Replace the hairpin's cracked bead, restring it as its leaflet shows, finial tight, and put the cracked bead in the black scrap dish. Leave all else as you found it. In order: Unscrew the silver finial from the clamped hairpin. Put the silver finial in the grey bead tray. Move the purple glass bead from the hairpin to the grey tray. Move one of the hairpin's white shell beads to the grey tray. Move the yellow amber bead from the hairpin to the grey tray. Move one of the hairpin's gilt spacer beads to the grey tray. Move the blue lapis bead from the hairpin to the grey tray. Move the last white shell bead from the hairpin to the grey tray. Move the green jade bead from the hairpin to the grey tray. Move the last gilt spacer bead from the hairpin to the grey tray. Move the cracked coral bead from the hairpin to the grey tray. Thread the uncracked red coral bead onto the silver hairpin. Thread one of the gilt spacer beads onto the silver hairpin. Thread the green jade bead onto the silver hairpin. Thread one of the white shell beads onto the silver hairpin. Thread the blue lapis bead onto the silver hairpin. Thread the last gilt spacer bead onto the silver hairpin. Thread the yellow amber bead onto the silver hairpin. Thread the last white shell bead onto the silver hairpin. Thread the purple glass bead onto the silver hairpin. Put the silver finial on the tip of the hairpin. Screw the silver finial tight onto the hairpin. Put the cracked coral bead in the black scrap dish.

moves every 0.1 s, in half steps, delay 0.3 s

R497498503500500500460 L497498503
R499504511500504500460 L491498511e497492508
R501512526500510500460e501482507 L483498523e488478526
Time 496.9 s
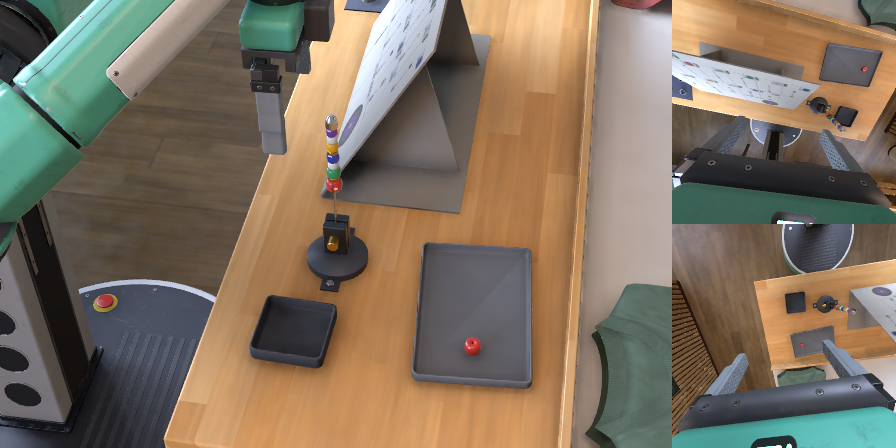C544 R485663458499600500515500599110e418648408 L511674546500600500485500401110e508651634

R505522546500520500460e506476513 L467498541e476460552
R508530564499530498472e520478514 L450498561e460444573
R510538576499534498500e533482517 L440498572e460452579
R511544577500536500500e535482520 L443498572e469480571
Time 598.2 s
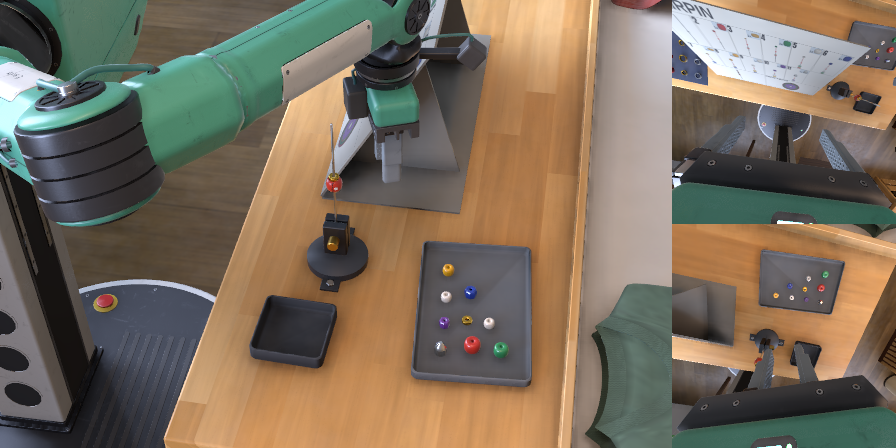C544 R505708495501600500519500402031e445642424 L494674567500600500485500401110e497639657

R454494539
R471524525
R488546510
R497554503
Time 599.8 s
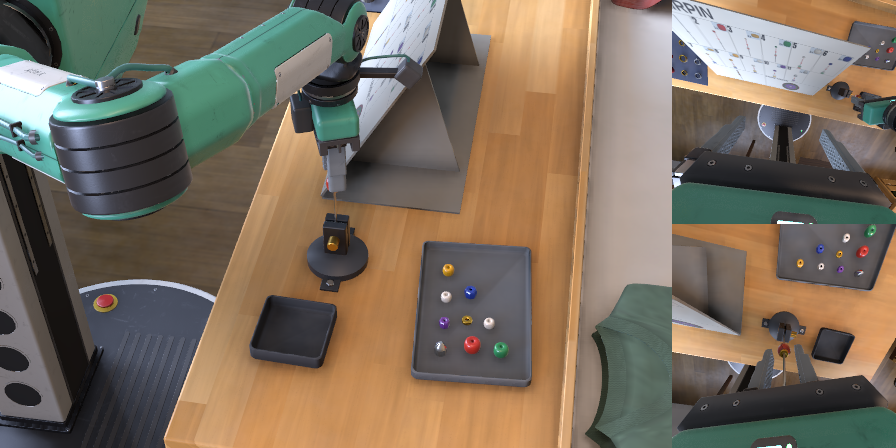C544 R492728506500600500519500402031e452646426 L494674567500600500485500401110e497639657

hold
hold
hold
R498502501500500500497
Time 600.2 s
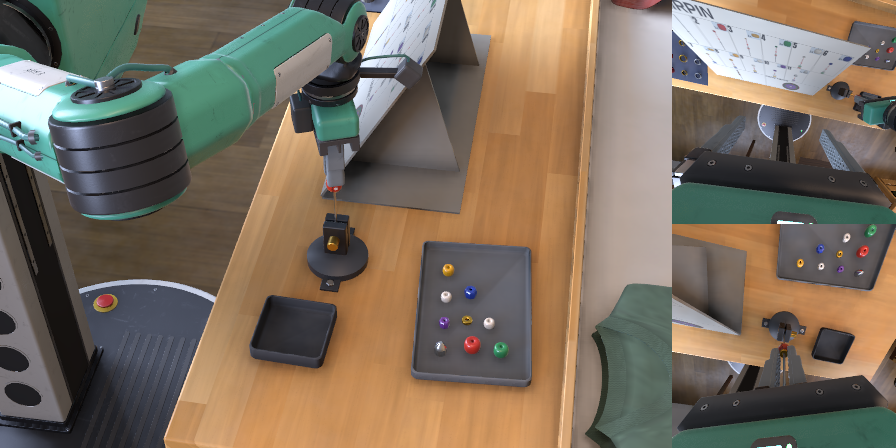C544 R492728506500600500519500402012e452646426 L494674567500600500485500401110e497639657

R498502501500500500497
R498502501500500500497
R497502500499500498497
R497502500499500498497
R496502501500500500497
R496494501500500500497
R496480501500500500497
R498460501500500500497
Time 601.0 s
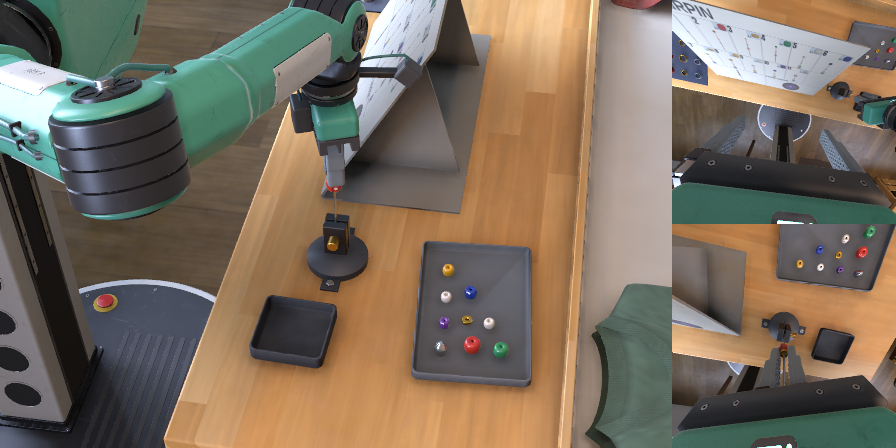C544 R492728506500600500519500402012e452646426 L494674567500600500485500401110e497639657

R498442501500500500504
R498434501e483472501
R497430503e483468504
R497432503
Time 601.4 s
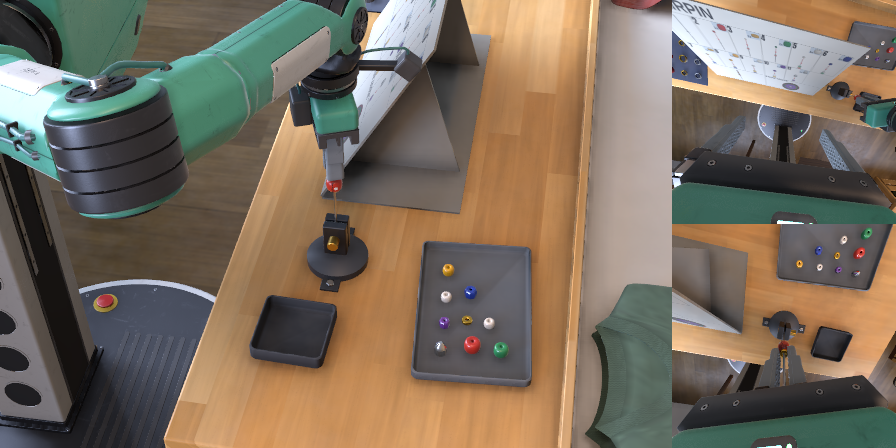C544 R492722506500600500519500402012e450644426 L494674567500600500485500401110e497639657

R497432503
R507446499
R529470497
R552506493
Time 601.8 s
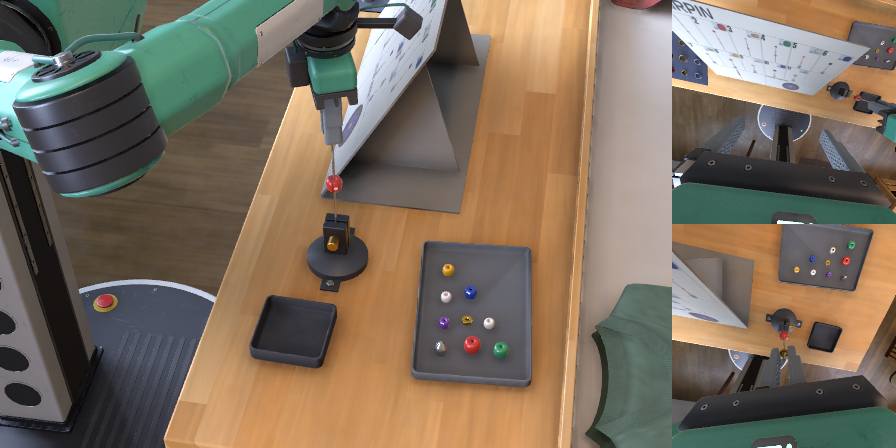C544 R492708506500600499519499402012e446638427 L494674567500600500485500401110e497639657

R569542488
R575564486e543530516
R572574486e543532516
R568576487e544536518
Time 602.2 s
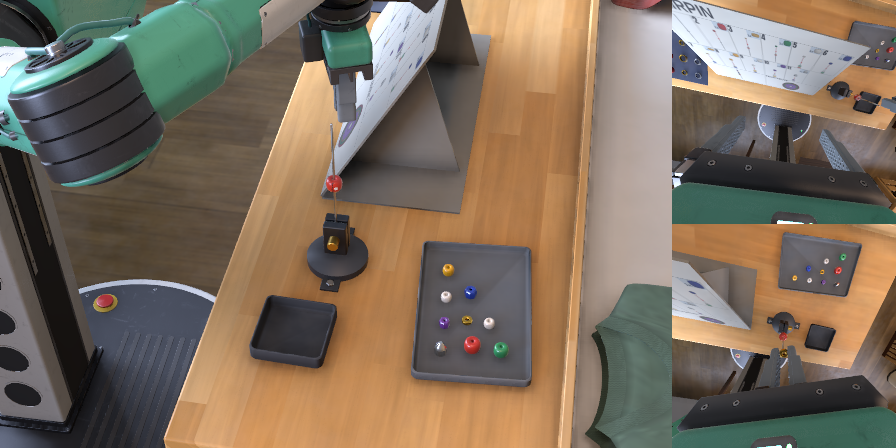C544 R500705505499600500519500402012e450640429 L494674567500600500485500401110e497639657

R566578488
R566578488
R566580488
R566580488
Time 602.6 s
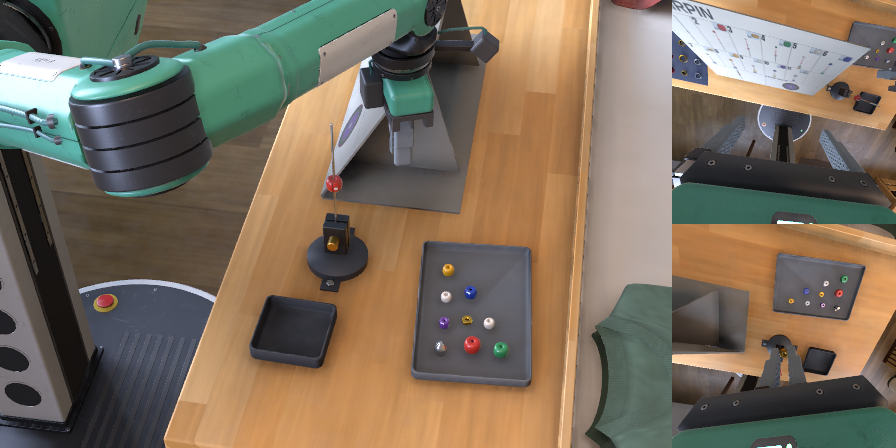C544 R516721502499600500519500402012e459647432 L494674567500600500485500401110e497639657

R565578489
R555578490
R538576492e531538524
R520564496e523532517
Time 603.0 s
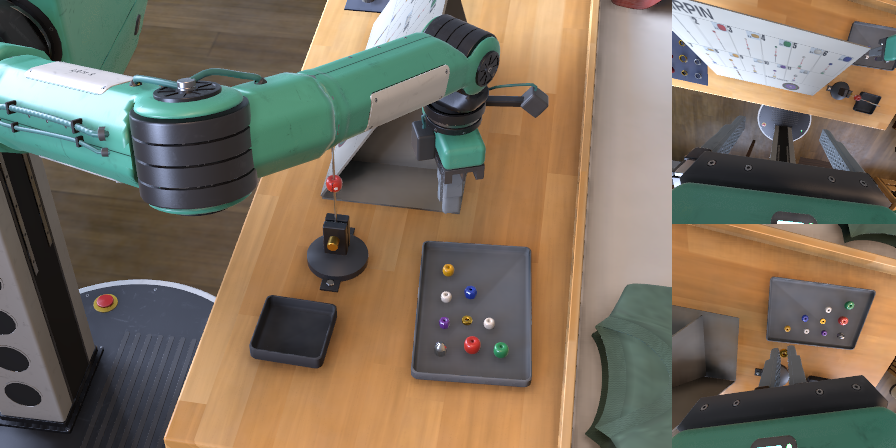C544 R530738500499600500519500402012e468658437 L494674567500600500485500401110e497639657

R508544501
R500526500
R497510500
hold
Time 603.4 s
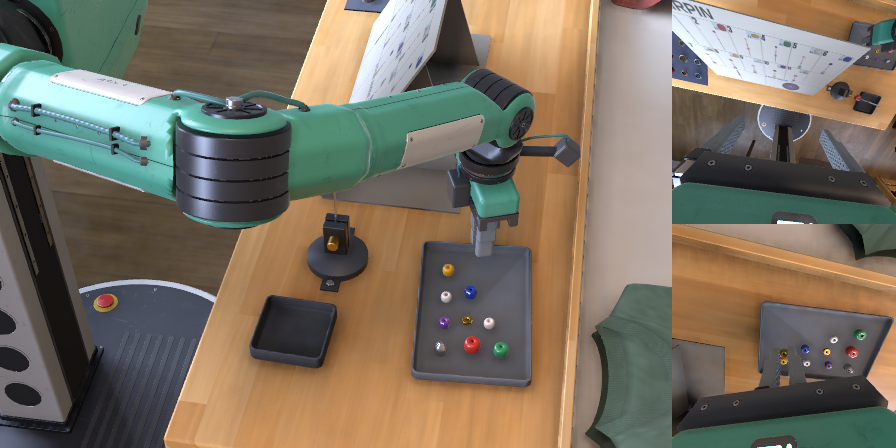C544 R538753498499600500519500402012e473664440 L494674567500600500485500401110e497639657

hold
R498508501
R497518500
R497524500
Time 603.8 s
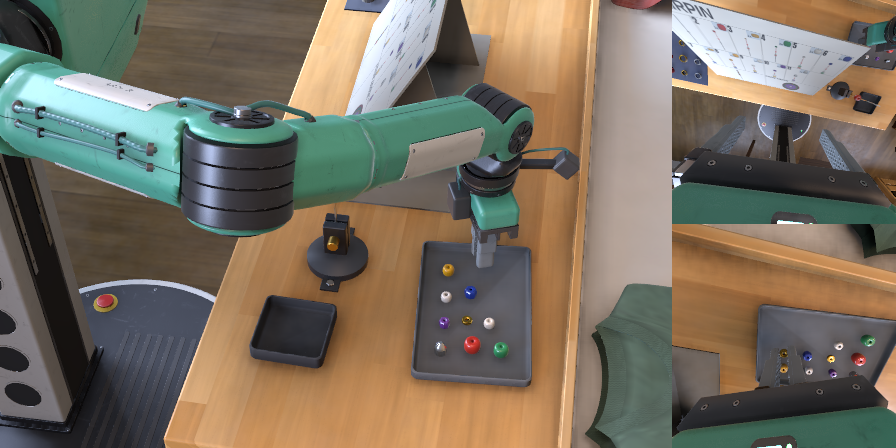C544 R538755498500600500519500402012e473665440 L494674567500600500485500401110e497639658

R499524498
R497520500
R498512501
R498506501
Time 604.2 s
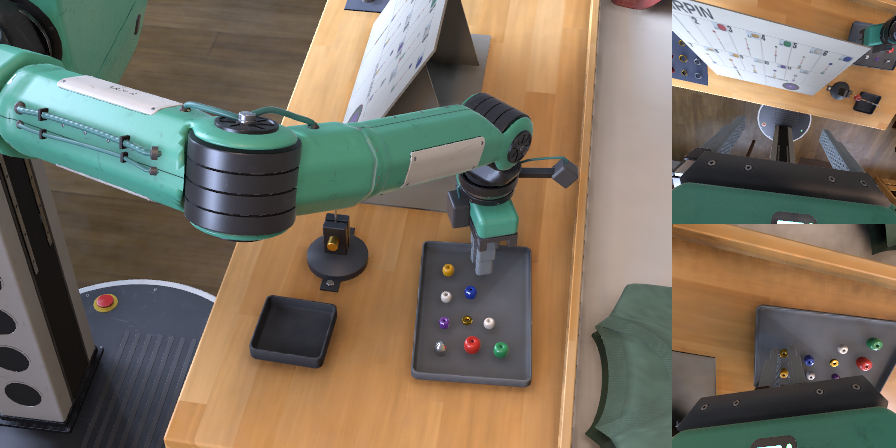C544 R538760498500600500519500402012e474668441 L494674567500600500485500401110e497639658

hold
hold
hold
R497498500
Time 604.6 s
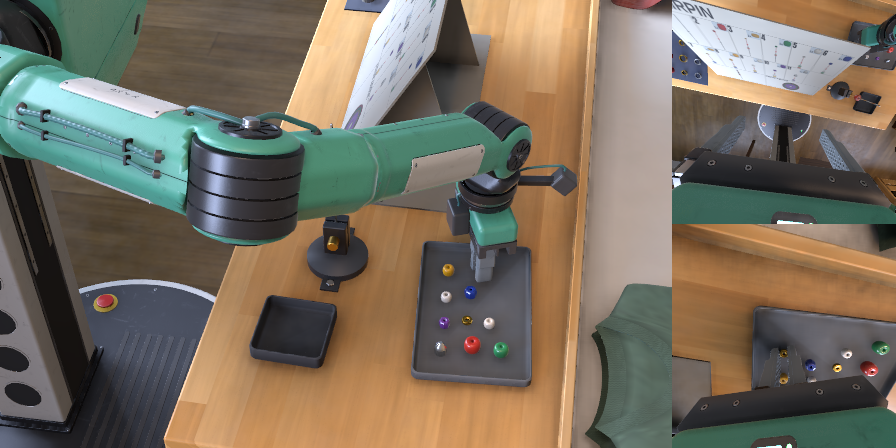C544 R538762498500600500519500402012e474669441 L494674567500600500485500401110e497639657

R497496500500500500519
hold
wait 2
R498496501
R498490501
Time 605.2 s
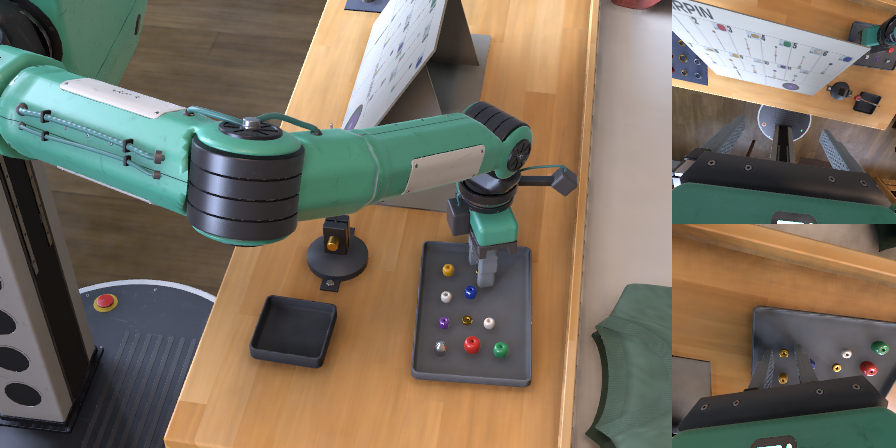C544 R538762498500600500519500402031e474669441 L494674567500600500485500401110e497639658

R498484501
R498476501
R496466501499500498503
R488448502500500497500
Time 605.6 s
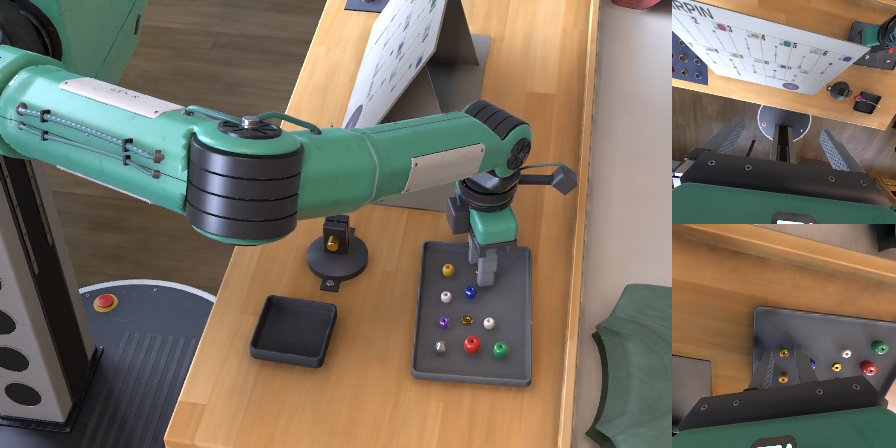C544 R538761498500600500519500402031e474668440 L494674567500600500485500401110e497639657

R480434504500500494500
R464422507502500490500e468452478
R448418510502500487500
R439416512503500485500
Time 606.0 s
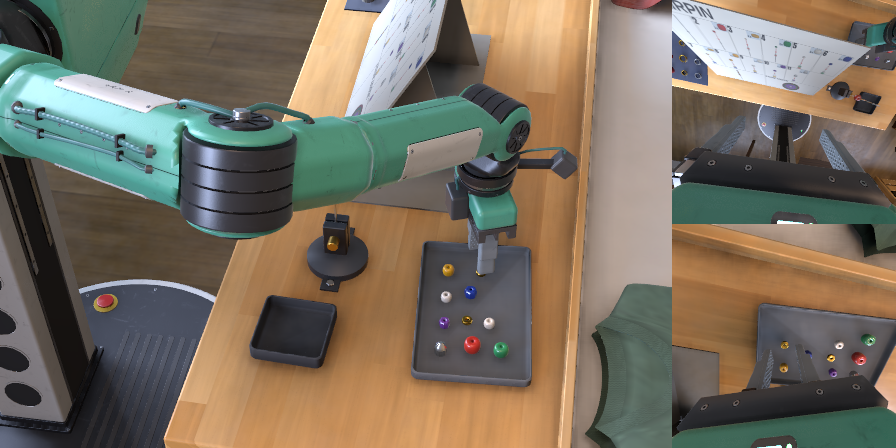C544 R536752498501600500519500402034e471663438 L494674567500600500485500401110e497639658

R437416512503500485500
R439416512503500485500
R439416512503500485500
R439416512504500486500e445462473
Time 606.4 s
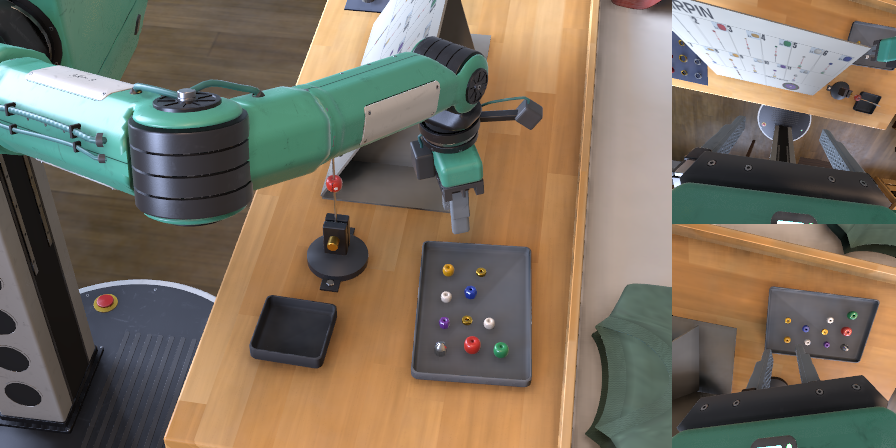C544 R526735500512599502519500402034e459652430 L494674567500600500485500401110e497639658

R438414514504498486500e445466476
R435416513503498485500e444468477
R432420513503500485500e443472480
R431428514503500485500e445474481
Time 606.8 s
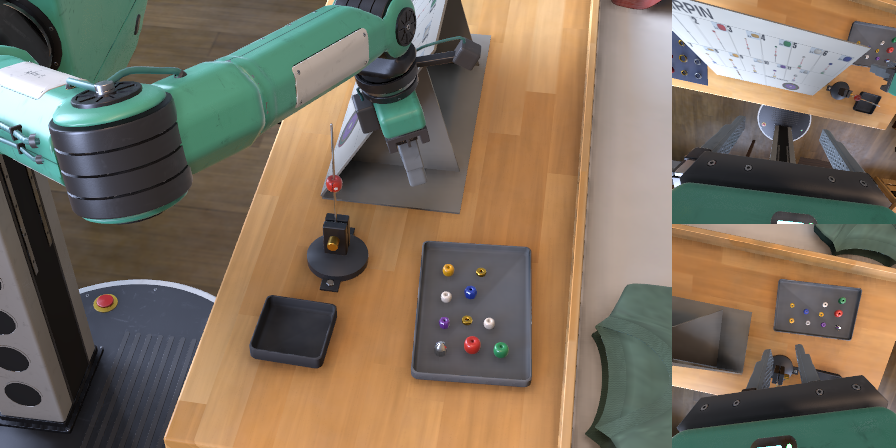C544 R513717503523597504519500402034e447644424 L494674567500600500485500401110e497639658

R432442513502500487500
R447476511502500490500
R465512509
R484542506502500499500
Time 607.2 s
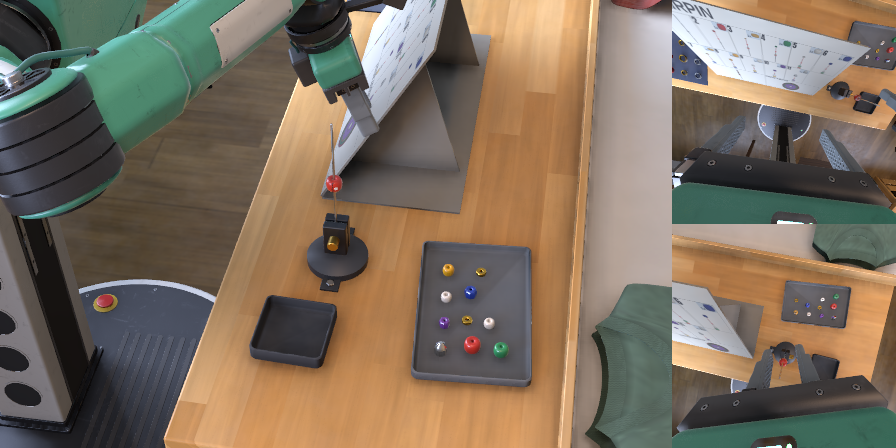C544 R499701505535593506519499402034e435638420 L494674567500600500485500401110e497639657

R497556503
R498562501e521520500
R497566500e523520502
R497566500
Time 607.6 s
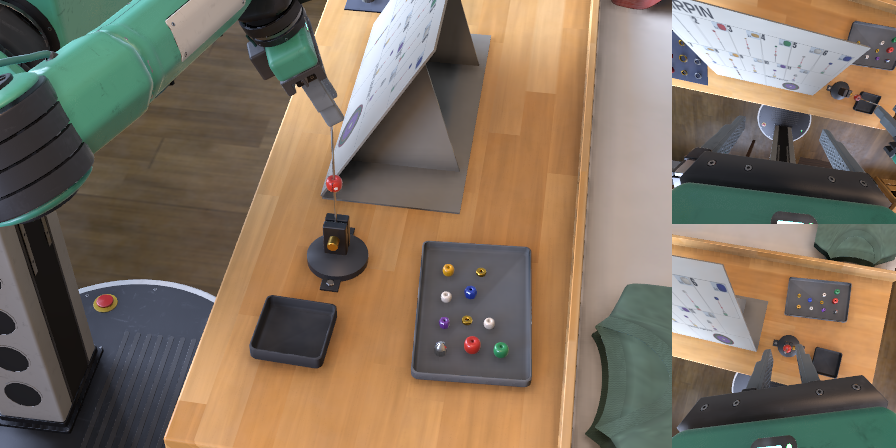C544 R493705506538592507519500402034e435641418 L494674567500600500485500401110e497639657

R498564501
R498560501
R498554501
R497540500e517518504
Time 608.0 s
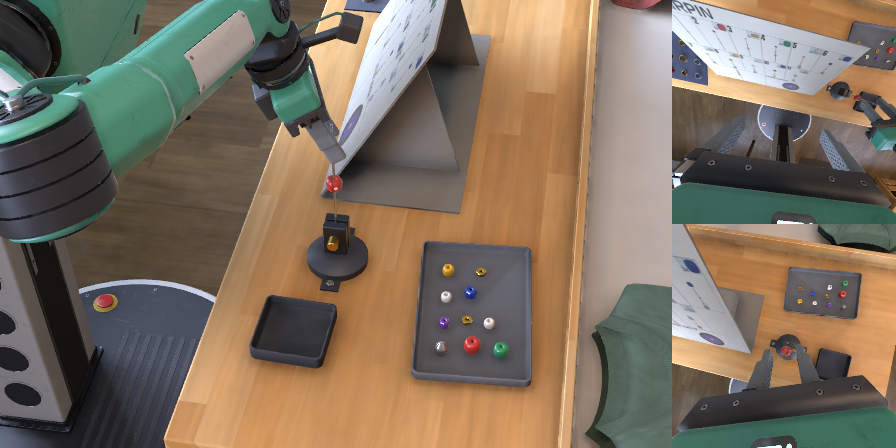C544 R493719506538592507519500402034e440646418 L494674567500600500485500401110e497639657

R497524503e512506505
R497510503
hold
hold
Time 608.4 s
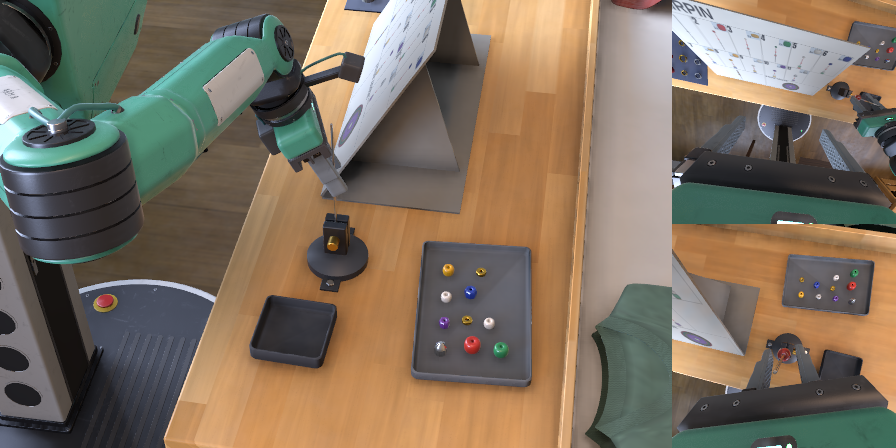C544 R493730506538592508519500402034e443650419 L494674567500600500485500401110e497639657

R498498501499500498480
hold
R498498501500500500500
hold
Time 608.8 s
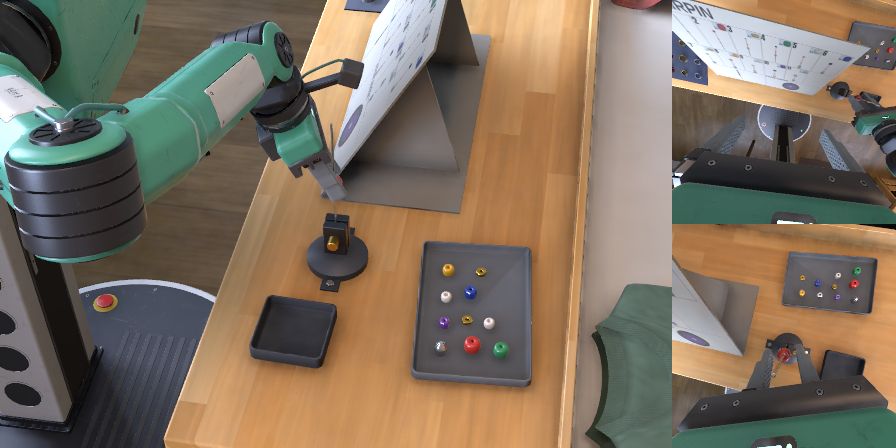C544 R493731506538592507519500402030e443650419 L494674567500600500485500401110e497639658

hold
R498498501500500500495
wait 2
R498482501
R498462501
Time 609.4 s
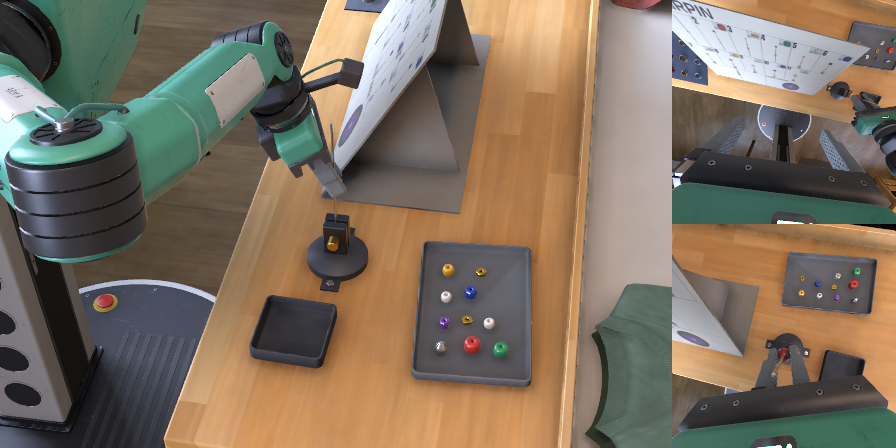C544 R493731506538592508519500402018e443650419 L494674567500600500485500401110e497639658

R497442503
R497428503e474468501
R497422500e472466501
R498422501e474470501
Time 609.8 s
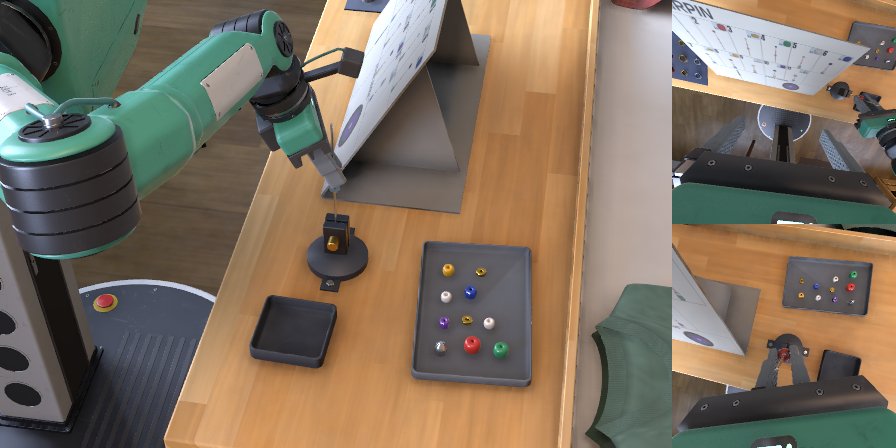C544 R493724506538592508519500402018e441647418 L494674567500600500485500401110e497639658

R497424503e479474503
R500430500e481478503
R518456493e493490501
R540490485e508506501
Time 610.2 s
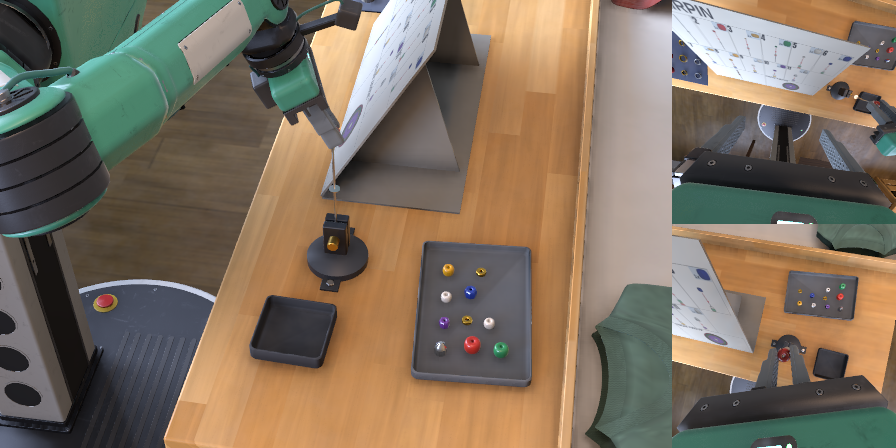C544 R493707506538592507519500402018e435641418 L494674567500600500485500401110e497639657

R560530478e524522500
R572560473e533534501
R575572470e537538503
R575574470
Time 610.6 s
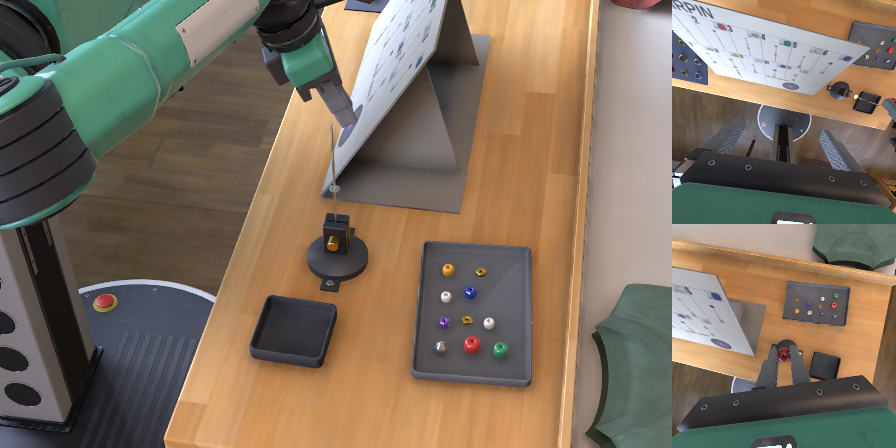C544 R500705503538592507519500402018e435641418 L494674567500600500485500401110e497639657

R573572472
R573574472
R575574470e543536513
R575574470e543534516
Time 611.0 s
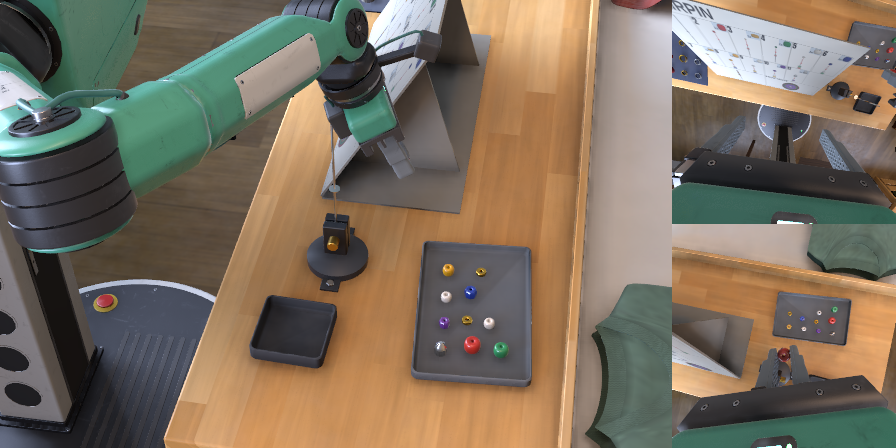C544 R517720497538592508519500402018e443649419 L494674567500600500485500401110e497639657

R573574472e544538518
R570574471e542540519
R556574479499500498500
R535572486
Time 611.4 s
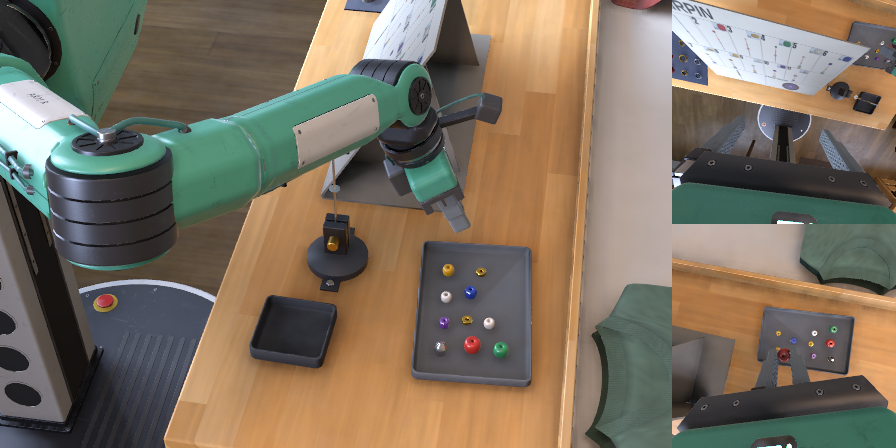C544 R533737491538592508519500402018e452657422 L494674567500600500485500401110e497639657

R518558493
R506538498
R498518501
hold
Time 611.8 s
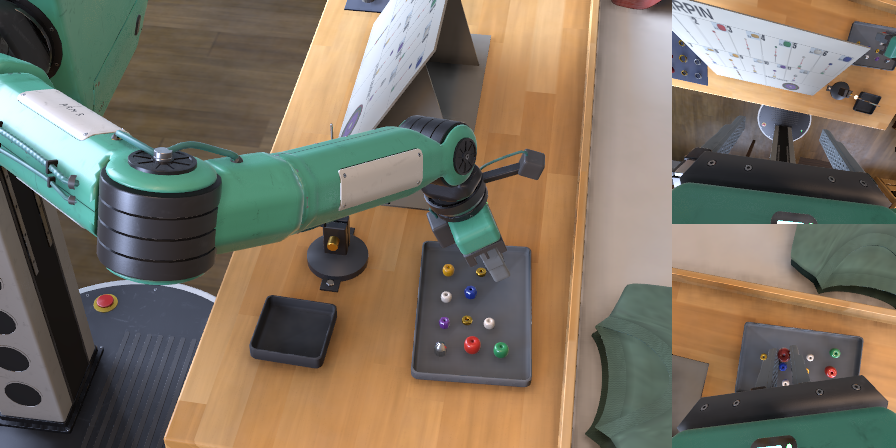C544 R542752487538592507519500402018e458665424 L494674567500600500485500401110e497639657

hold
hold
R498508501
R498518501
R498524501
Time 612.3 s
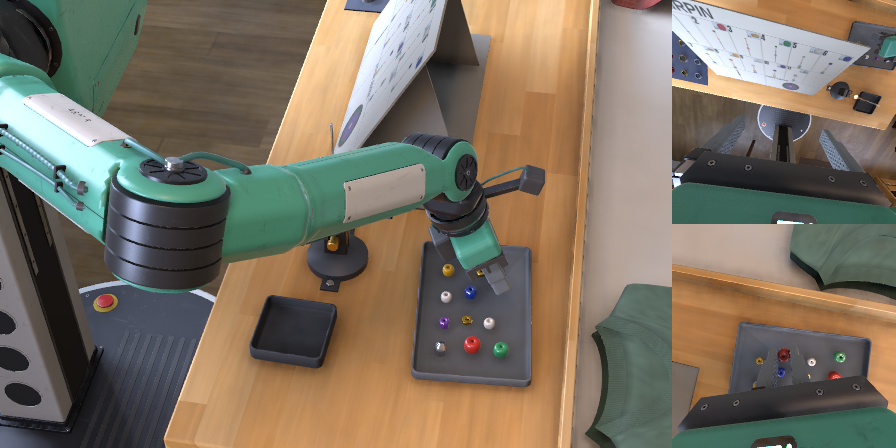C544 R542754487538592507519500402018e459666425 L494674567500600500485500401110e497639657

R498524501
R498520501
R498512501
hold
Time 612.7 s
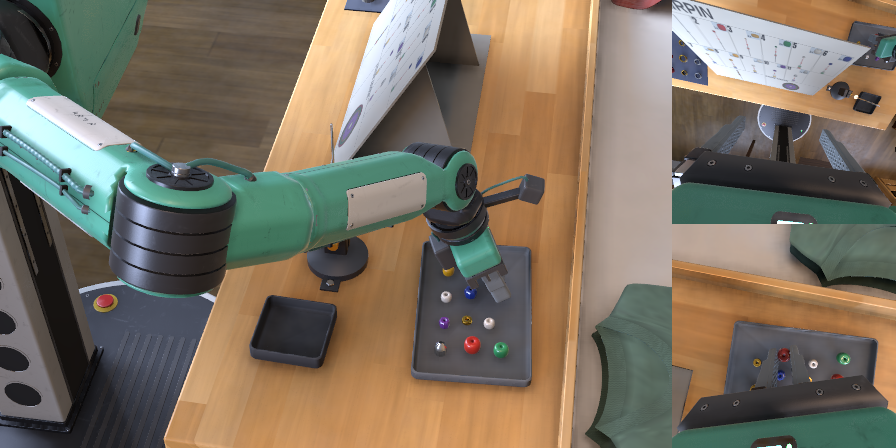C544 R543759487538592507519500402018e460669425 L494674567500600500485500401110e497639657

R497500500
hold
hold
R498498501
R498496501500500500515
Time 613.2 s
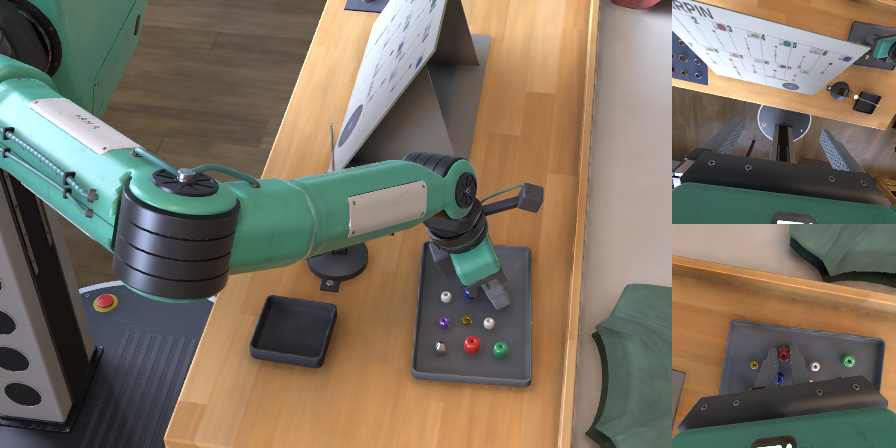C544 R543761487539592508519500402018e460670425 L494674567500600500485500401110e497639657

hold
hold
hold
R497494503
R497480503e500484503
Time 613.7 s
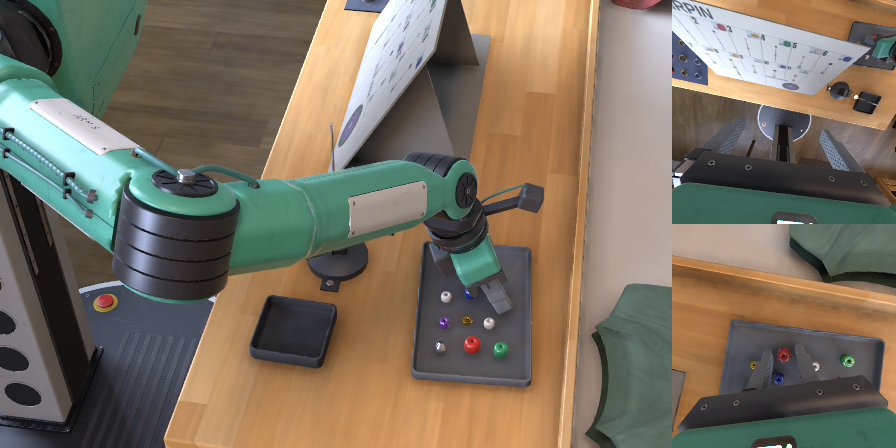C544 R543761487538592508519500402033e460670425 L494674567500600500485500401110e497639657

R496464495
R487462472
R472472445
R463484423
R461496418e435502455
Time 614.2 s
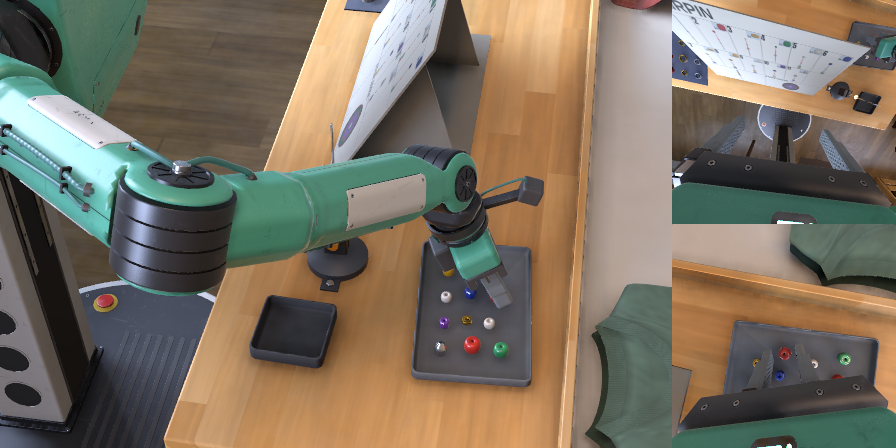C544 R542756486539592508519500402033e457666423 L494674567500600500485500401110e497639657

R468500435e453504469
R479500460
R490498482
hold
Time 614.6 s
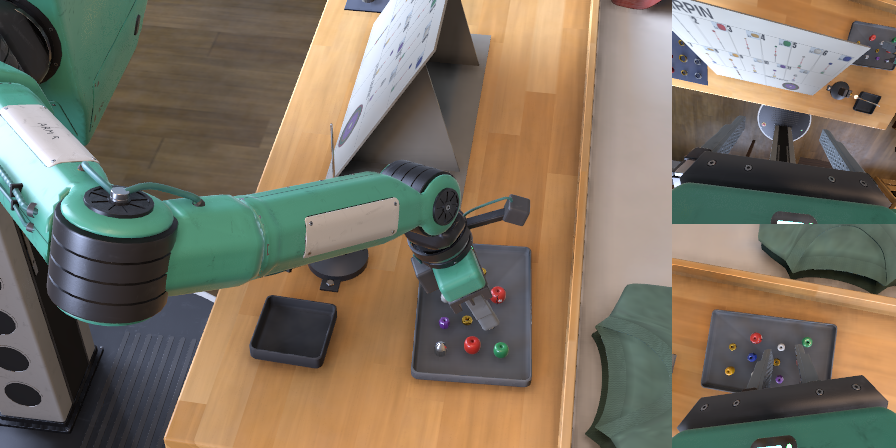C544 R535754470539592508519500402033e444667414 L494674567500600500485500401110e497639658

hold
hold
R498508504
R498518504e510520502
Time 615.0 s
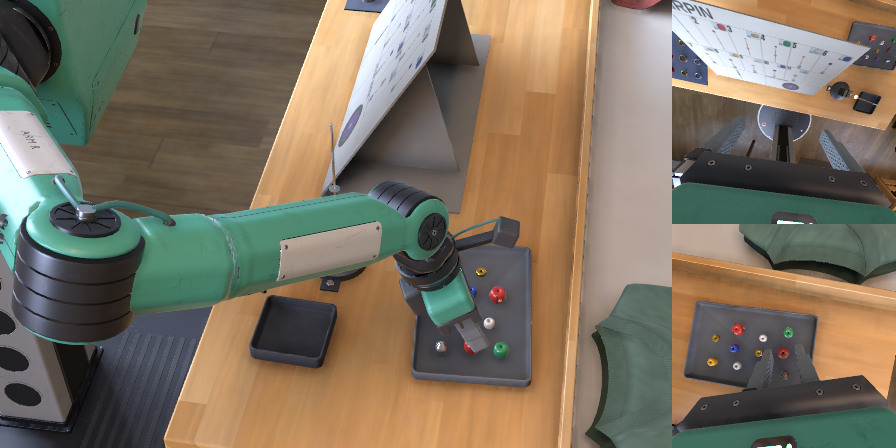C544 R533754467538592508519500402033e441667412 L494674567500600500485500401110e497639658

R498524504e507532499
R498526504e508528501
R498520504e512516505
R498512504e508508503
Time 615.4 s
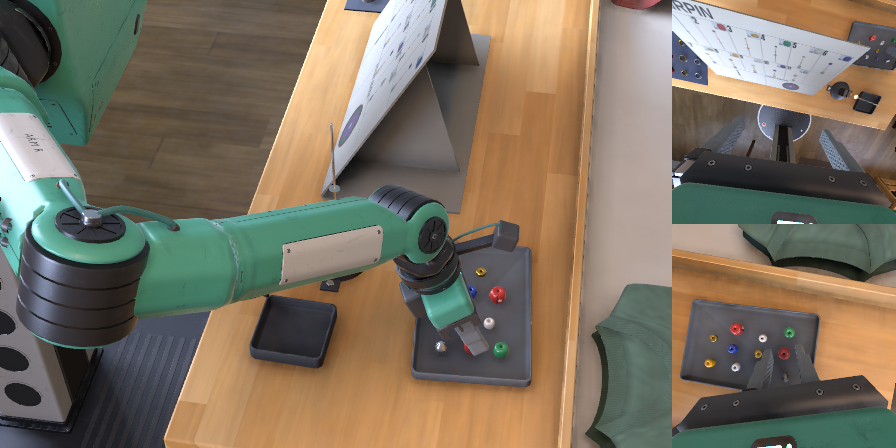C544 R533757467538592508519500402033e442671412 L494674567500600500485500401110e497639657

R498506501
hold
hold
R497496503500500500481
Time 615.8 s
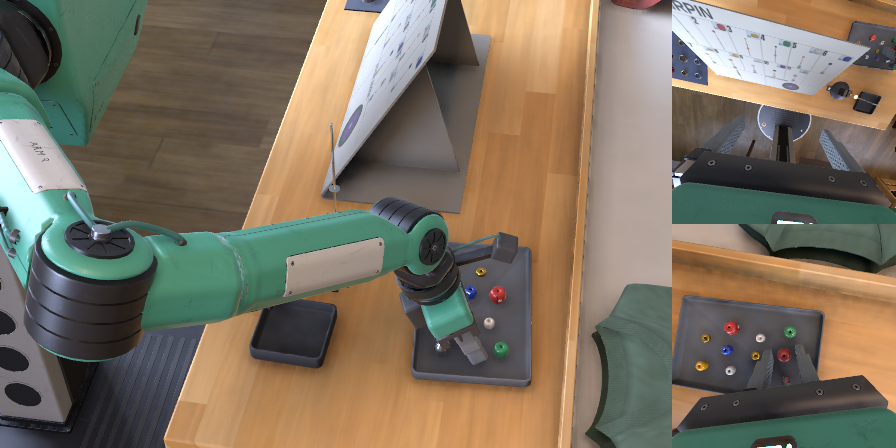C544 R533761467539592508519500402033e443673412 L494674567500600500485500401110e497639657

hold
hold
R498498501
hold
